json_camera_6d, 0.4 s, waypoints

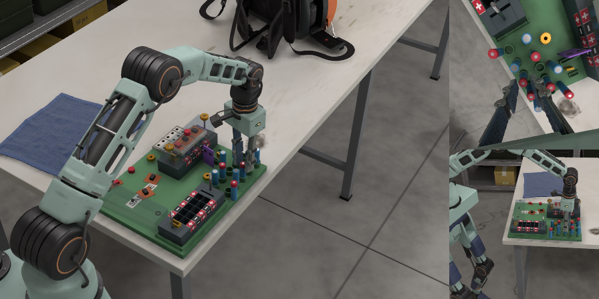R 52 31 1669, 1 76 65, -67 -48 56, 28. Base. Camera 2066, 0 -75 -66
{"arm": {"position": [0.052, 0.031, 1.669], "rotation": [-0.738, 0.445, -0.507, -0.674, -0.476, 0.564], "gripper": 0.028}, "base": [0.000, 0.000, 0.000]}

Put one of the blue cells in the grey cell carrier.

{"arm": {"position": [0.052, 0.031, 1.669], "rotation": [-0.738, 0.449, -0.503, -0.674, -0.481, 0.560], "gripper": 0.012}, "base": [0.000, 0.000, 0.000]}
